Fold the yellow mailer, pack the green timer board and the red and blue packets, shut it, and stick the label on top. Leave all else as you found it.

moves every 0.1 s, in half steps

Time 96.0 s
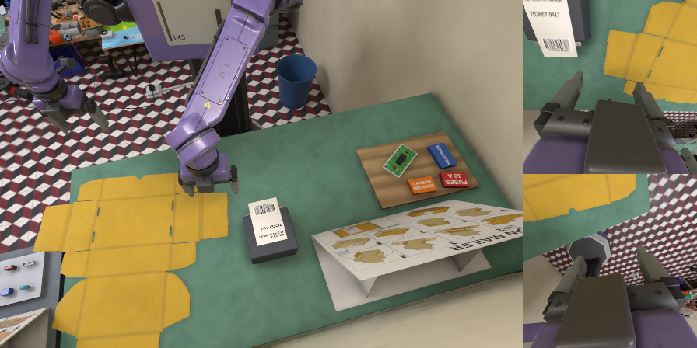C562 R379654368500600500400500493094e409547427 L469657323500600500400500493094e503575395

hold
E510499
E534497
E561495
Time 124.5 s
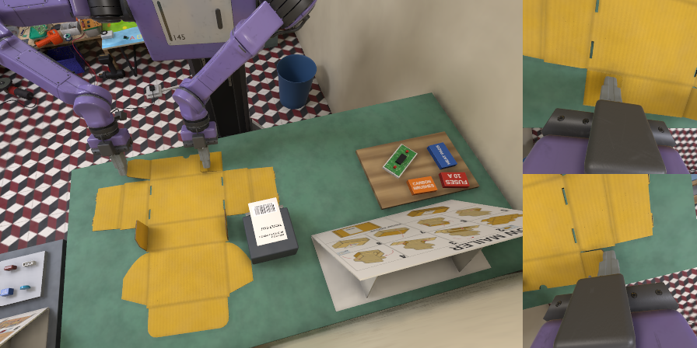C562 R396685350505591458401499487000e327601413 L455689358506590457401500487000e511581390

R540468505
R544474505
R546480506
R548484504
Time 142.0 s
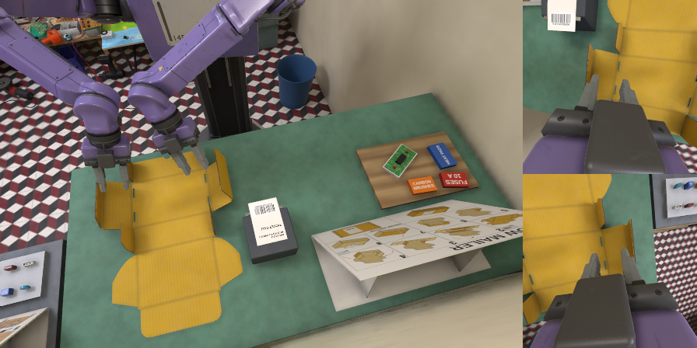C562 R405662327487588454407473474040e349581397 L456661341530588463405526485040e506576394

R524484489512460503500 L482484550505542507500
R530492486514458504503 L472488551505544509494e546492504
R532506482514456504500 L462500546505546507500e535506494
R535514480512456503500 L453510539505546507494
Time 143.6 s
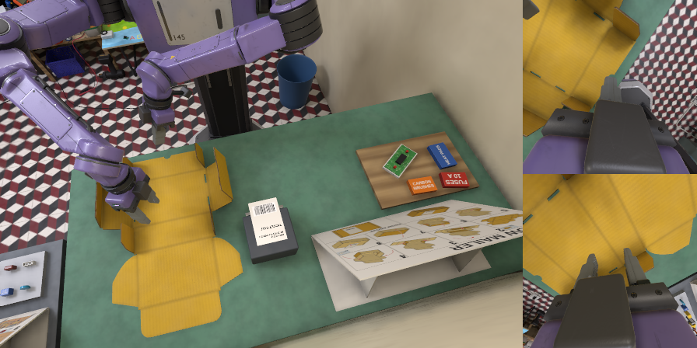C562 R425676316513598487486489402049e361599381 L422672368473593474444506583000e516591386

R511542495512458503500 L462550517505546509500e502572480
R509544495512458503500 L466554516505544509500e504576482
R506542497512458503500 L468556512505542507500
R506540497512462503500 L472552513505540507500
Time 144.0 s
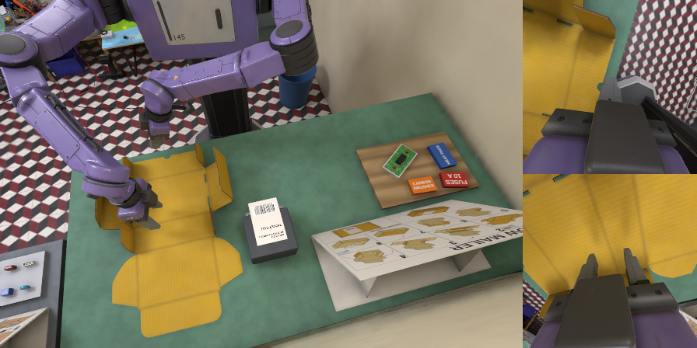C562 R426683315513599497509496400049e366606378 L416680370464592485466502594000e516604382

R504528498508472503500 L479536510503528504500
L489520505502516504500
R500504500 L496506502500506502500
R500500500500498500500
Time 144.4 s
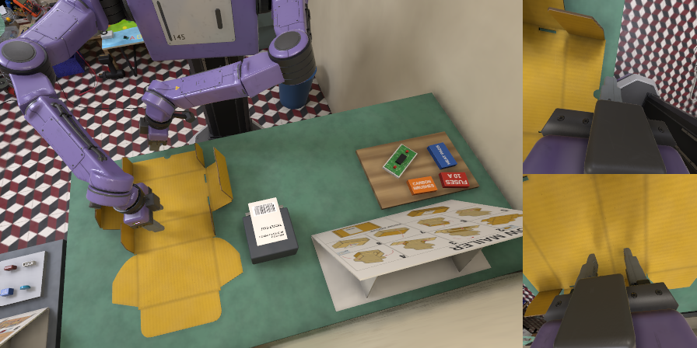C562 R427686315512599502521500402049e369609376 L413685371460591491479500598000e515610382

hold
R502500500
hold
hold
hold
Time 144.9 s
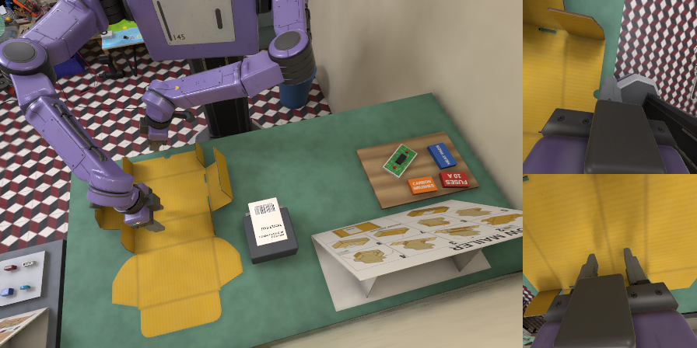C562 R427686315512599502522500402049e369609376 L413685371460591491479500598000e515610382

R498518500 L498518500
R498534502 L498534498
R498538502 L498538496e492524499
R500528500 L501526494500498500500e496518500
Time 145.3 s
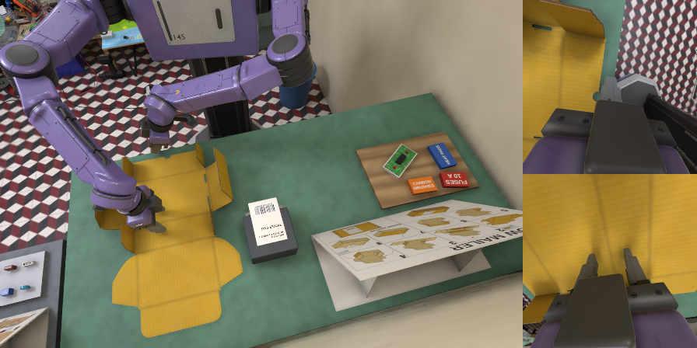C562 R427691315512599502522500402049e370611376 L413690371460591491479500598000e514612382

R500518500 L501514494e498512500
R500514500e500508500 L503506492e500508500
R500512500 L503504490
L504502486
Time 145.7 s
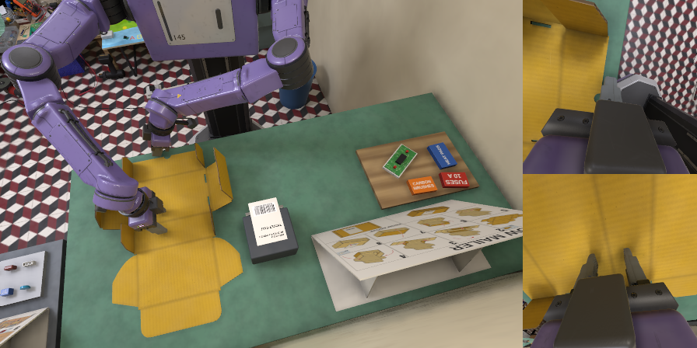C562 R426692315512599502522500402049e370613376 L413692370460591491478500598000e514614382

L501500488
L501498490
L499490494
L499480494
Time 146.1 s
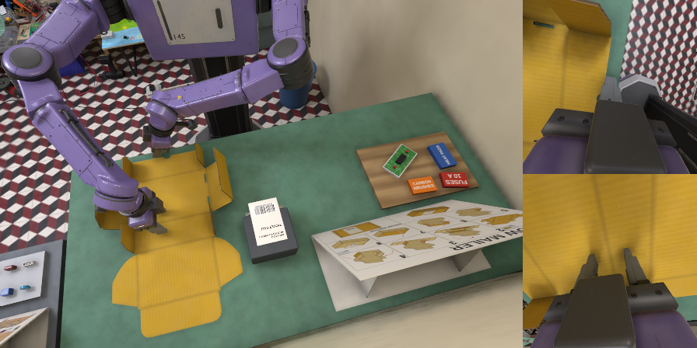C562 R426692315511599502522500402049e370613376 L414691369460591491478500598000e514614382

L501470492
L501462488
L502456480
L505454472e512484501
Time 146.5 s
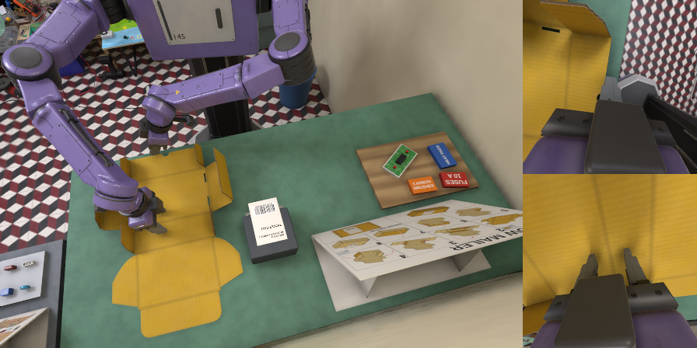C562 R426692315511599502522500402049e370613376 L414686369460591492478499598000e515611382

L507452463e514486502
L510454453e512488501
L511460443e510490501
L511468439e508496501
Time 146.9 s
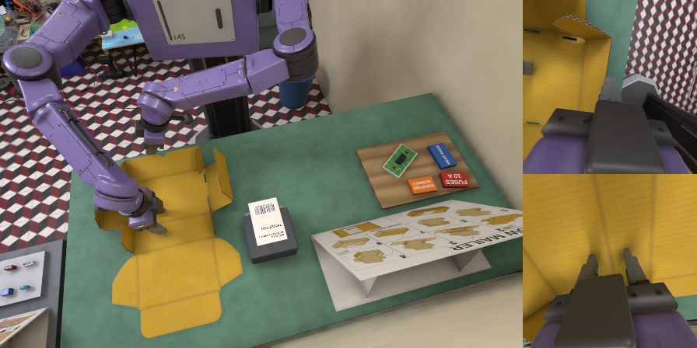C562 R427692315511599502522500402049e370613376 L415677363460591492478499598000e517609382

L511476439
L512482447
L508480467
L501476490500500500540
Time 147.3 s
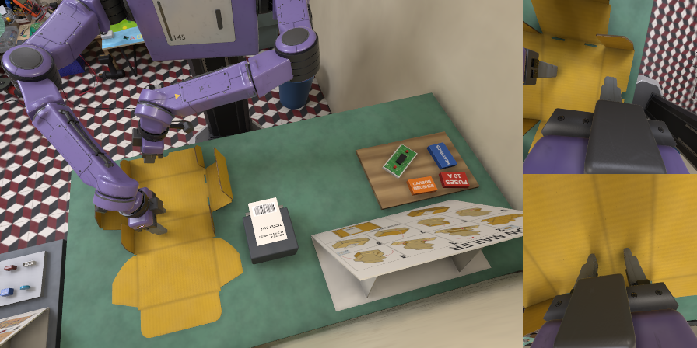C562 R427692315511599502522500402049e370613376 L417674354460591491478500598000e518608382

L493484523
L488504547e500494500
L488542547
L492572529
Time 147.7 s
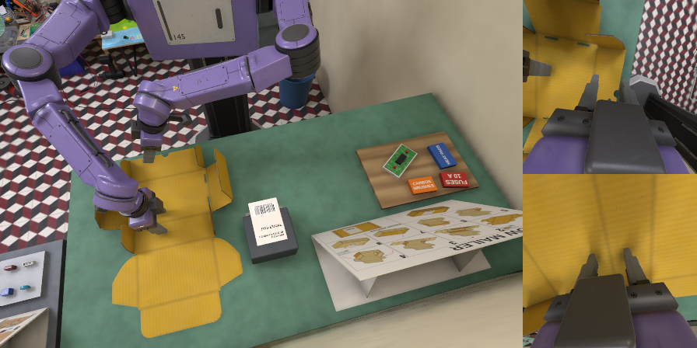C562 R427692315511599502522500402049e370613376 L416673359460591491478500598040e518607382

L497588512
L500578500e490542497
L503540488
L507498477
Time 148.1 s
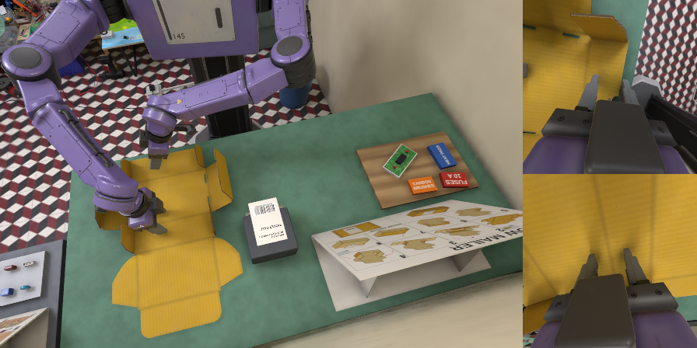C562 R427692315511599502522500402049e370612376 L415687360460591492478500598040e516613382

L509472463
L509466457
L510470455
L510476453e502502500
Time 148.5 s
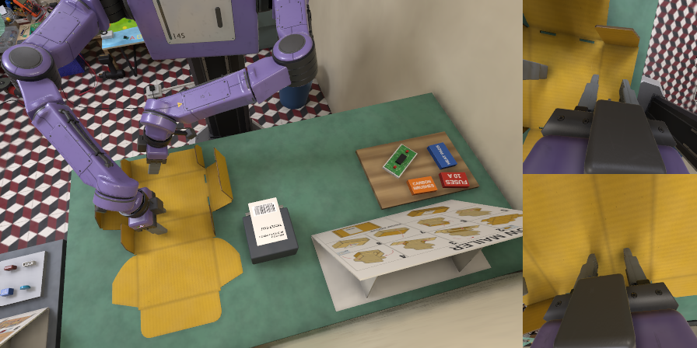C562 R427692315511599502522500402049e370612376 L417682354460591491478500598040e517612382

L508484465e504508500
L505490478500500500480e500502500
L501496494e500498500
R498508498500500500531 L498498502498500500471
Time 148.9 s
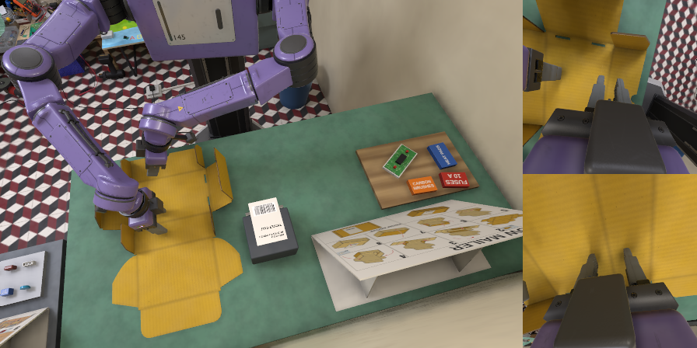C562 R427692315511599502522500402049e370613376 L418679349460591491478500598021e517612382

R492484479502500504500
R481460455501500510540 L500500502500500500495
R459456439501500512515 L500504500
R437472440500500514500 L502504500
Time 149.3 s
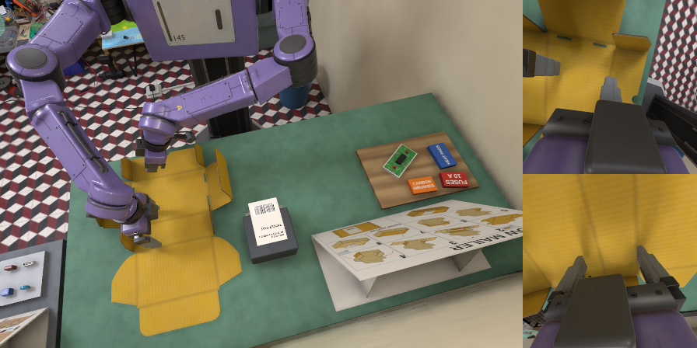C562 R423688308507600503522502402094e375612375 L418679349460591491478500598000e517612382

R417492454501500512500 L500506500
R413502469499500512500
R434504494 L498502500
R464500516e461494507
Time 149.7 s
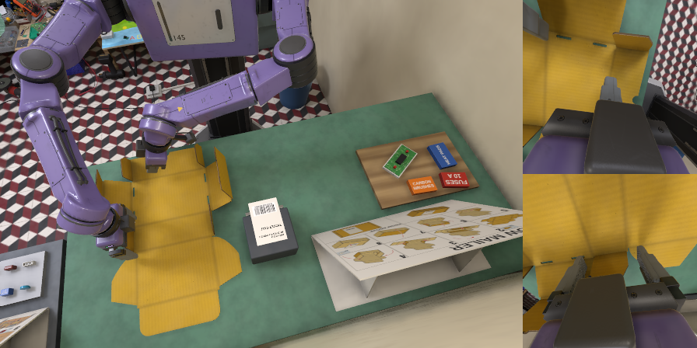C562 R410687302500600504522503402094e375612375 L418680349460591491478500598000e517612382

R487498525
R496498520
R499498512
R499496506
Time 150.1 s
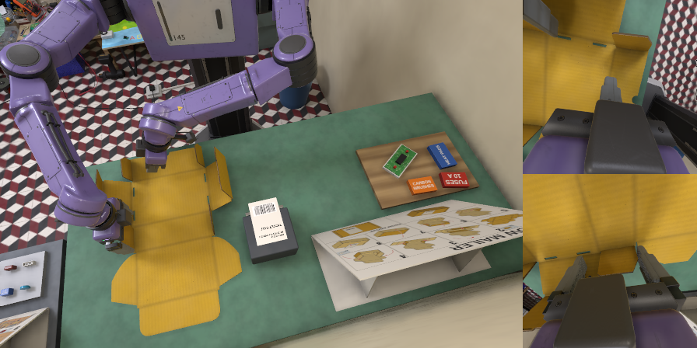C562 R407687306499600503522503402094e370611376 L418680349460591491478500598000e517612382

R497488508
R496478514
R495468522
R495462528
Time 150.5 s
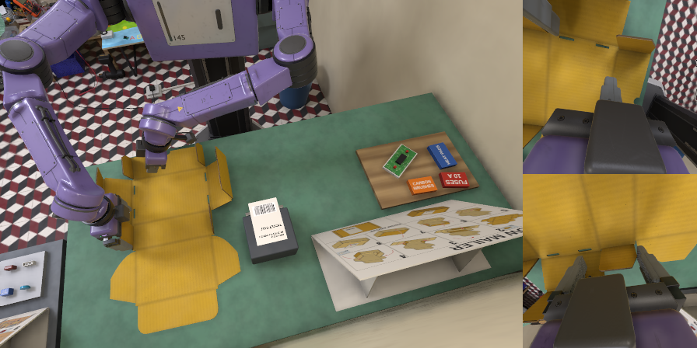C562 R407683308499600503522503402094e367608377 L418680349460591491478500598000e517612382

R492462535
R491466541
R490472547e457478523
R490478551e455486525
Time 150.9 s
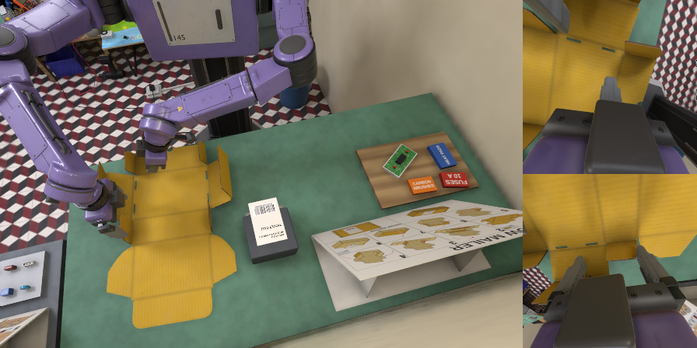C562 R405677315499600502522503402094e360603381 L418680349460591491478500598000e517612382

R488488553
R487496555
R490504551498500500500
R490510545496500500494
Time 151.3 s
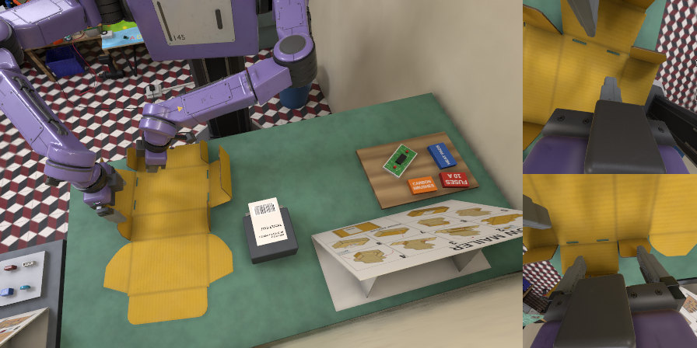C562 R403676323499600502522502402094e351601386 L418680349460591491478500598000e517612382

R495510528
hold
R500506502
hold
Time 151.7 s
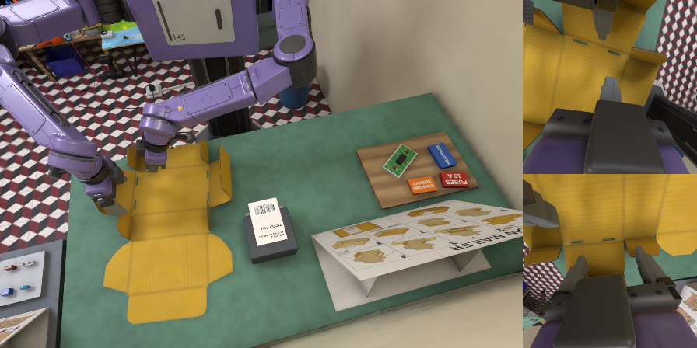C562 R402677327500600500522500402088e348601388 L418680349460591491478500598000e517612382

hold
hold
R515484496502502496494 L502500534500506500530
R534466488503506492479 L503500571500512500540e524490503
R561466477503508490500 L507500593500518500540e528488503
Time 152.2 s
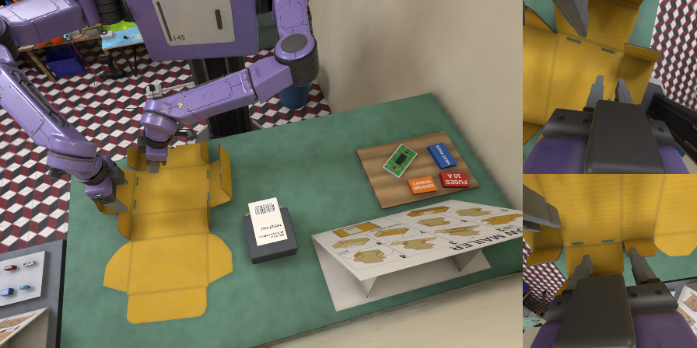C562 R405674327502600501520500402067e350600388 L418680355460591492481500598039e519611382

R580482469503508490490 L507502595500518500521e524490503
R584512468503508490500 L503510573e512494501
R576538469501508490493 L500520550502506500500e502502500
R559566477501508490500 L499518526e498506500
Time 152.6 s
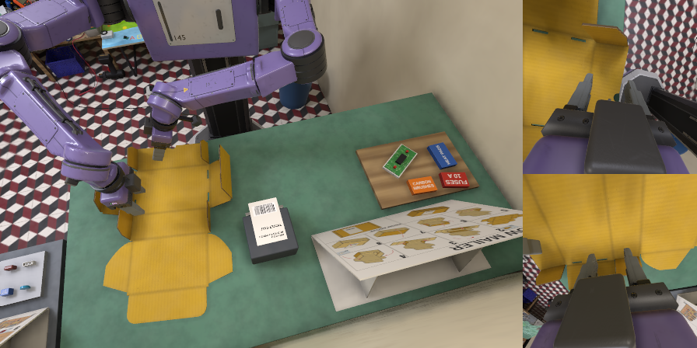C562 R419674321508600502515501401050e360601381 L419682369459591495489500599060e521610382

R542582485501508490500 Le498504500
R525584493
R510576497498504496500
R504556498 L500500500
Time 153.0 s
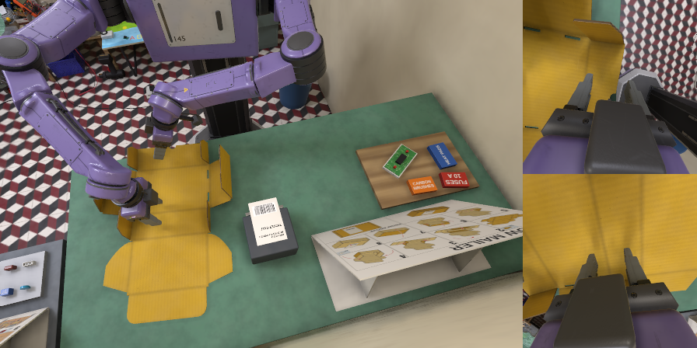C562 R424688319512599503512502401050e365609378 L419683370459591496489500599060e521611382

R500536500
R500522500
R500516500
R498518500
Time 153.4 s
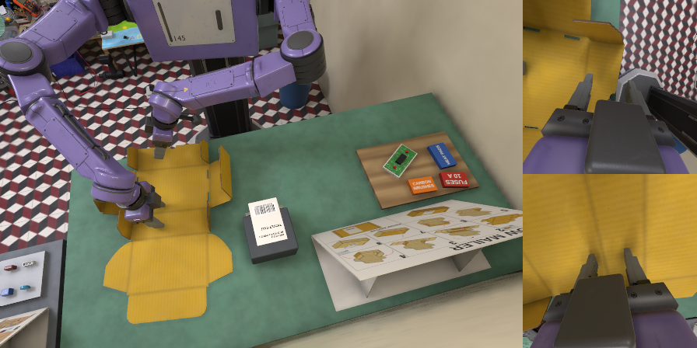C562 R425692319512599502511500401050e366611377 L419682370459591496489500599060e521611382

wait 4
L498502496
L499502494
hold
hold
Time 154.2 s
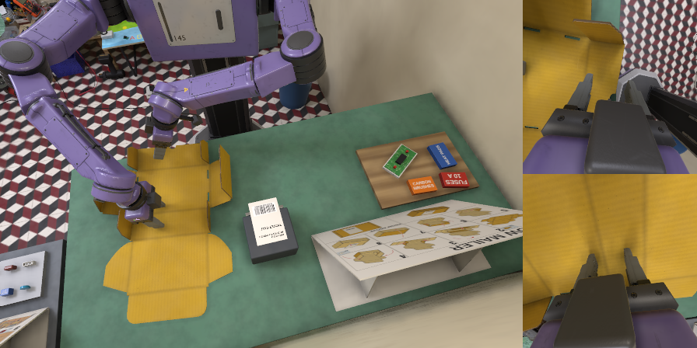C562 R425692319512599502511500401050e366611377 L419683370459591496489500599060e521611382

hold
L499520492
L499536488
L501540488
L501530488e498522498
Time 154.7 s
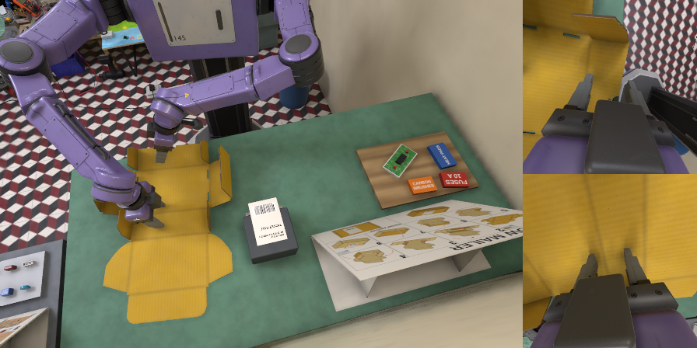C562 R425692319512599502511500401050e366611377 L418686369459591496489500599060e520613382

Re498510500 L502518486
L502506482
L502500484
L500490486
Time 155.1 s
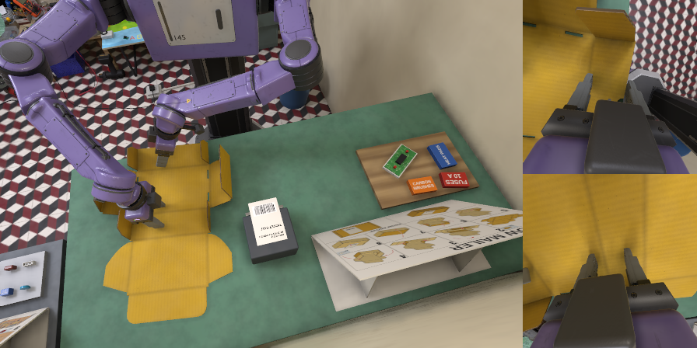C562 R425692319512599502511500401050e366611377 L419689367459591496490500599061e521616382

L500486484
L500482480
L501478474
L502474466
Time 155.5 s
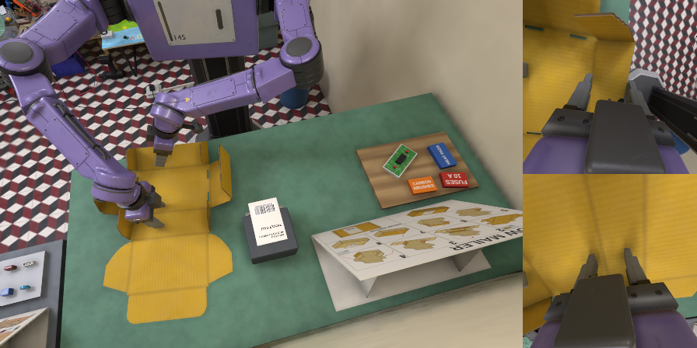C562 R425692319512599502511500401050e366611377 L419686366459591497490499599061e521614382

L503474458
L504478450
L507484442
L507488442
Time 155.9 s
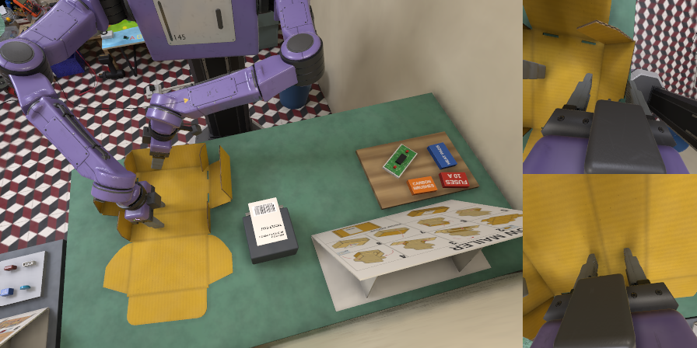C562 R424692319512599501511500401049e366611377 L419680360459591497490498599062e521612382

L506494454
L501498474496500500479
L499502492e502502500
L500502502498500500467e504500500
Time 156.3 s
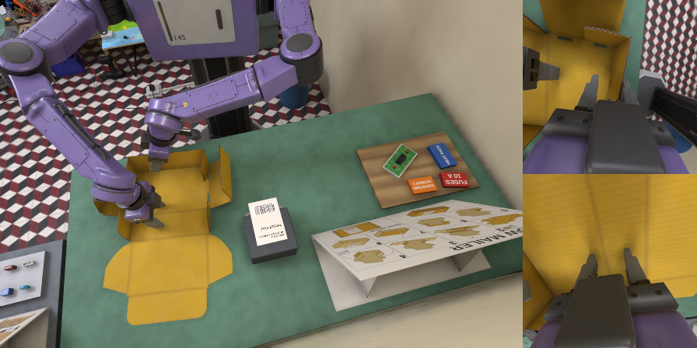C562 R424692319512599502511500401049e366611377 L420679355459591496490500599041e521612382

L499502508e504498500
L499502508e502496500
L499502506e502498500
hold
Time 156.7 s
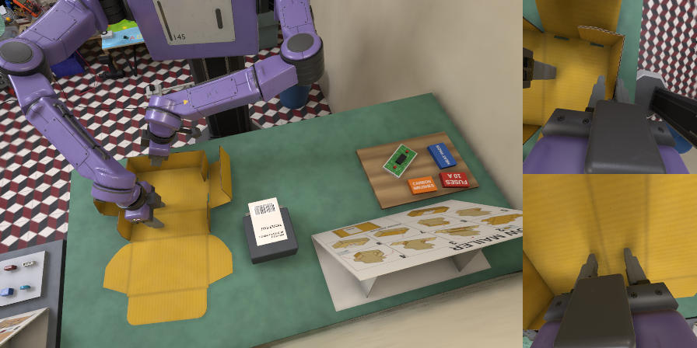C562 R424692319512599502511500401049e366611377 L420679357459591496490500599020e521612382

hold
L500500496500500500487
hold
hold
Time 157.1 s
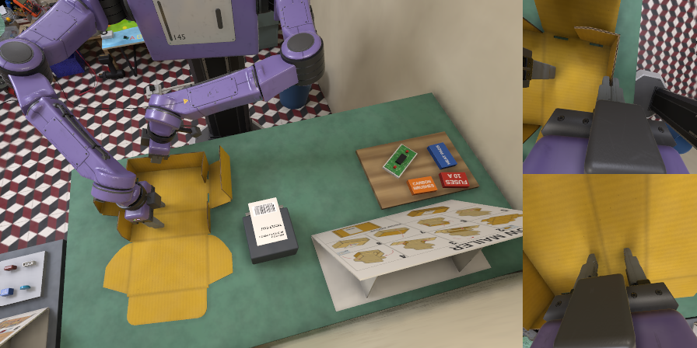C562 R424692319512599502511500401049e366611377 L420679357459591495490500599004e521612382

L501502494500500498497
hold
L500504500502500500504
L500504500502500500495
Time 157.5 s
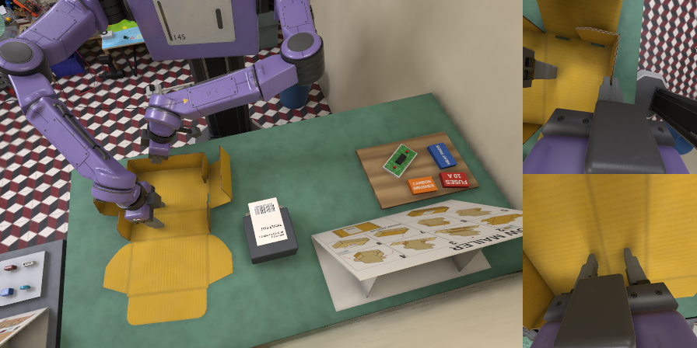C562 R424692319512599502511500401049e366611377 L420679357459591495489501599003e521612382

L500506498
L500508498
hold
hold
R489488489503500504531
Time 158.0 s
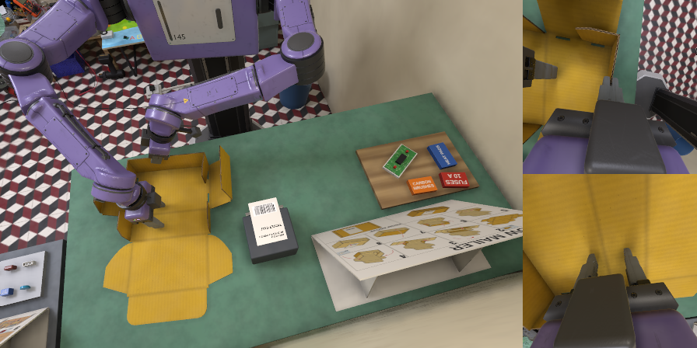C562 R424692319512599502511500401049e366611377 L420679357459591494489501599002e521612382

R477464475503500510540
R451460458503500512532 L500508500
R429474457503500512500e502500498
R412494465503500512500
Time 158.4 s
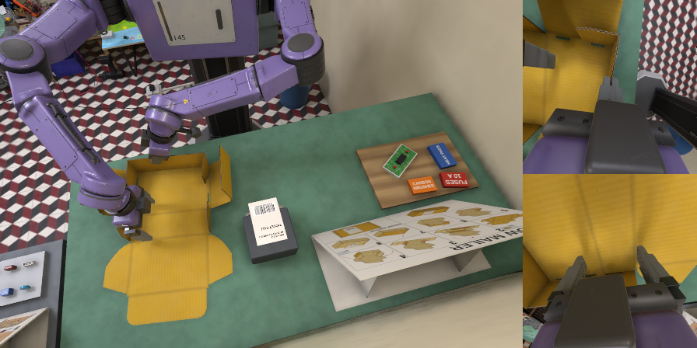C562 R417687313505600504511503401094e368609377 L420679357459591495489501599002e521612382

R410504479503500512500
R436504500
R468502518
R489500523
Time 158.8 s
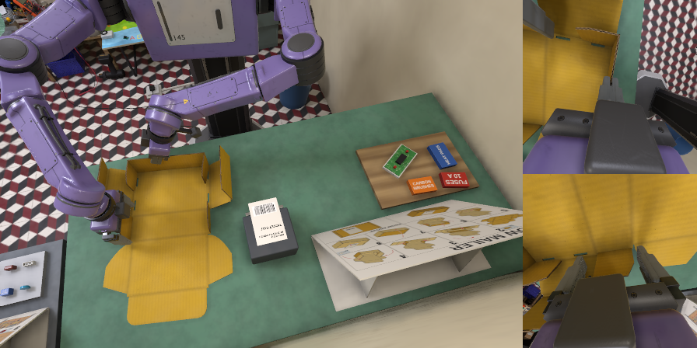C562 R405687312500600505511505401094e363608379 L420679357459591495489501599002e521612382

R498500520
R499500512
R499496510
R499488512
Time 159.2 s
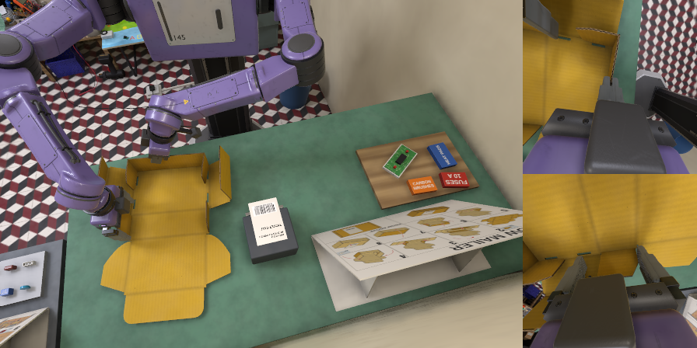C562 R404687315500600504511504401094e361607380 L420679357459591496490500600002e521612382

R498480518
R497472524
R498466532e476480515
R497466540e469480520
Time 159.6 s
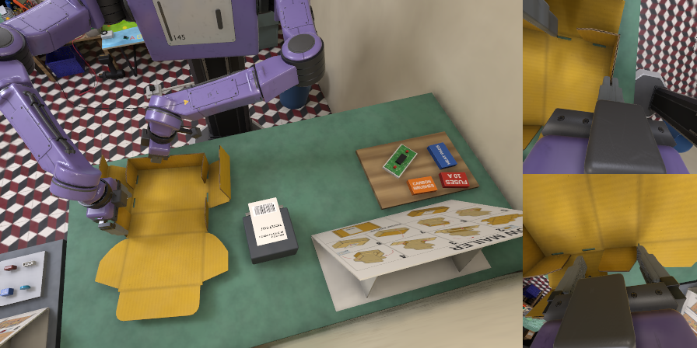C562 R404682318500600503511503401094e358604382 L420679358459591497491500600002e521612382

R496470548e467482522
R495478554e467486522
R493486558
R493496562
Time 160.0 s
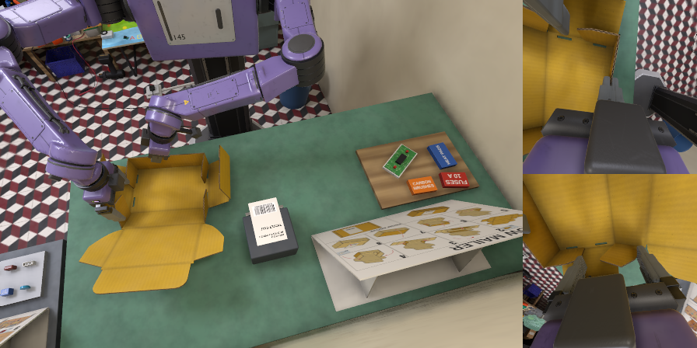C562 R404676324500600502511502401094e351600386 L420679358459591497492499600002e521612382

R493504562504500500500
R493516560504500500500
R494524552504500500494
R496528534
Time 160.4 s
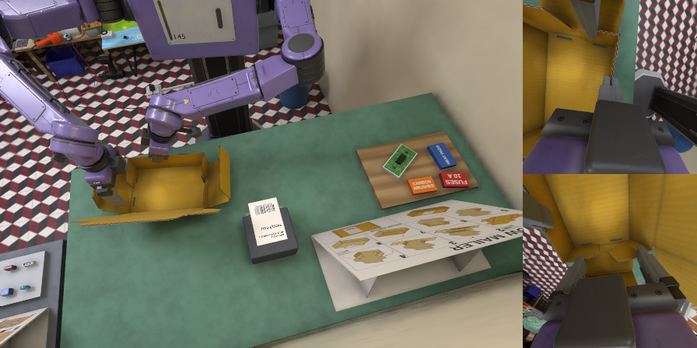C562 R403674335500600499511499401088e345598392 L420679358459591497492500600002e521612382

hold
R498524504
R498524500508500499500
hold
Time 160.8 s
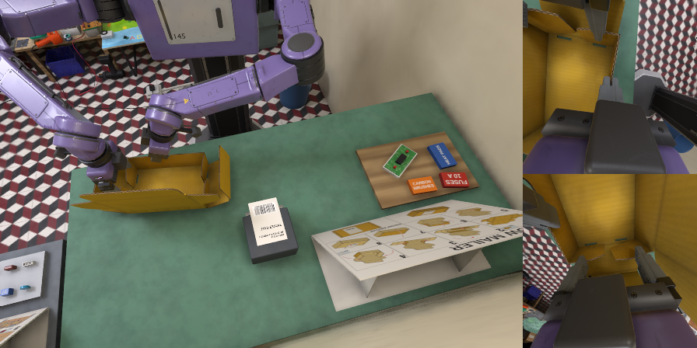C562 R402675337500600498511498401088e343599393 L420679358459591496492500600002e521612382

hold
hold
R497524506
R497524512
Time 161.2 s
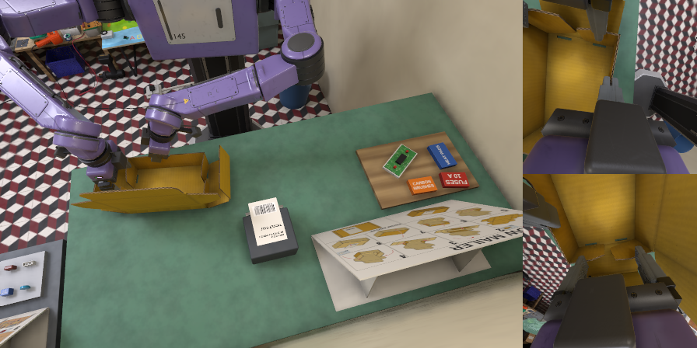C562 R402675338500600498511498401088e343599393 L420679358459591496492500600002e521612382

R496522516
R496522514
hold
R499518506
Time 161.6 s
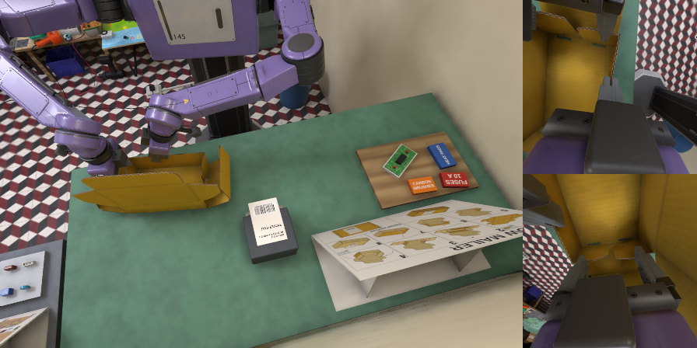C562 R402676339500600499511499401087e342599394 L420679358459591497492500600002e521612382

hold
hold
hold
L501508490500494498538
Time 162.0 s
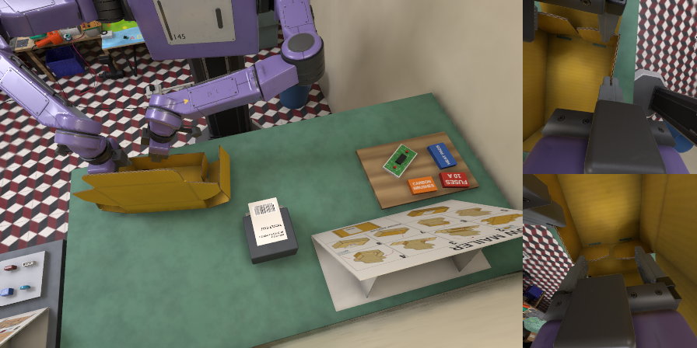C562 R402676340500600499511499401087e342599394 L420679358459591497492500600003e521612382

hold
hold
hold
L500496496502498500500
